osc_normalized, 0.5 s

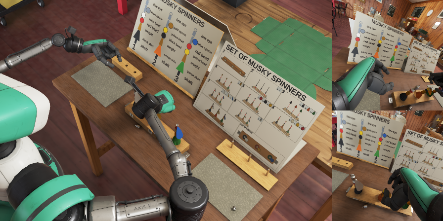R 523 8 148, 4 37 -93, 100 -8 1, 9, tips 18 30 106, 18 64 107, 7 44 74, -10 40 66, -22 39 60. L 542 257 178, 12 -86 -50, -99 -13 0, 14, tips 15 -27 124, 15 -68 126, 6 -43 74, -10 -40 66, -21 -39 60. Base. Camera -10 -590 1181, 42 43 -80, 72 -69 1

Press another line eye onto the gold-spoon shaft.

[-0.038, -0.491, 0.096, -0.107, 0.032, -0.134, 0.81, 0.000, 0.000, 0.000, 0.000, 0.000, 0.000, 0.000, 0.000, 0.000, 0.000, 0.000, 0.000, 0.000, 0.000, 0.000, 0.000, 0.000, 0.000, 0.000, 0.000, 0.000, 0.71, 0.000, 0.000, 0.000, 0.000, 0.000, 0.000, 0.000, 0.000, 0.000, 0.000, 0.000, 0.000, 0.000, 0.000, 0.000, 0.000, 0.000, 0.000]
